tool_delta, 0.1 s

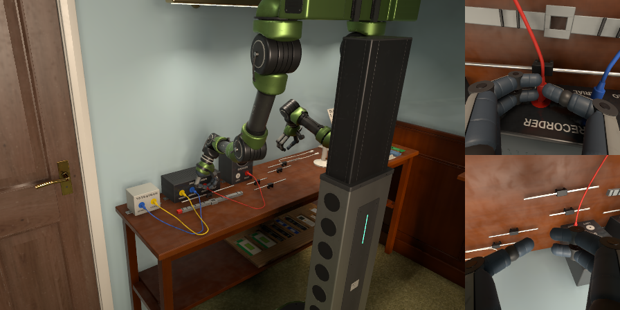R 278 628 1683, -24 96 12, -80 -12 -59, 20, tips 0 -19 130, 12 18 131, -12 18 130. L -103 781 1534, 7 99 13, -83 13 -54, 2, tips 0 8 126, 12 -9 130, -12 -11 131. Base. Camera 820, 1 37 93, 100 -2 0

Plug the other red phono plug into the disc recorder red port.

R500500500500500500499t500500500i500500500m500500500 L501499499500500501514t500511504i500491501m500493500
